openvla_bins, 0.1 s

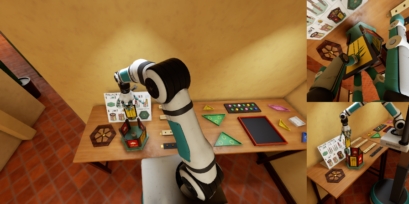R -172 39 816, 2 72 69, 9 69 -72, 1, tips 0 -6 145, 100 -33 140, 5 7 147, -6 8 148, -89 -29 145. Base. Camera 1816, 0 -64 -76

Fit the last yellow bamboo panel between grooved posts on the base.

128 130 130 128 128 128 13 128 128 128 128 128 128 128 128 128 128 128 128 128 128 128 128 128 128
